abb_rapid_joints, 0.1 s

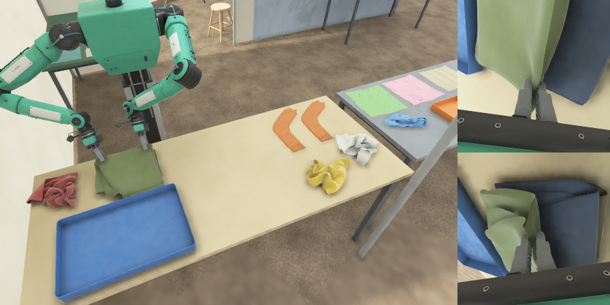R joints 26 66 -73 129 -164 55 -10, 410 -261 886, 47 16 -86, -88 8 -47, 8. L joints 81 -4 -131 111 37 -79 46, 407 -52 884, 53 0 -85, -85 0 -53, 7. Torso joints 789. Base. Camera 1511 6 1870, -66 23 -72, 36 93 -2
T_ROB_R: MoveAbsJ [25.7,65.9,-73.3,128.5,-164.0,54.7,-9.5], vmax, fine, tool0;
T_ROB_R: g_MoveTo 8.3;
T_ROB_L: MoveAbsJ [80.5,-4.1,-131.4,110.6,36.9,-78.7,46.5], vmax, fine, tool0;
T_ROB_L: g_MoveTo 6.9;
Set_torso [788.5];
Set_base [0.0,0.0,0.0];

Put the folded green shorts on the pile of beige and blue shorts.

T_ROB_R: MoveAbsJ [8.7,62.7,-54.8,128.7,-164.4,55.8,-17.7], vmax, fine, tool0;
T_ROB_R: g_MoveTo 4.1;
T_ROB_L: MoveAbsJ [79.1,-3.8,-131.2,110.8,35.2,-80.6,46.6], vmax, fine, tool0;
T_ROB_L: g_MoveTo 6.1;
Set_base [-0.1,-0.1,0.0];
